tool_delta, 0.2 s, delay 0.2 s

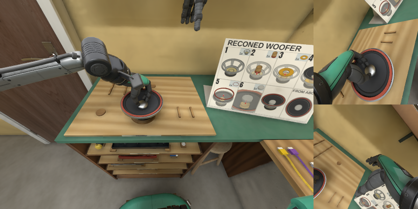R 105 52 409, 0 100 0, -11 0 99, 96, tips 15 -12 123, 21 106 124, 4 106 125, -13 107 122, -28 104 102. L -53 288 301, -2 100 1, -63 -1 -78, 25, tips 15 -27 124, 23 -66 125, 6 -66 126, -10 -40 66, -21 -39 59. Camera 378, 2 72 70, 100 -2 0

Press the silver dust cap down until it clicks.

R500500500500500500500 L500502494500500500512t500508500i500492500m500489500r499500500l500500501
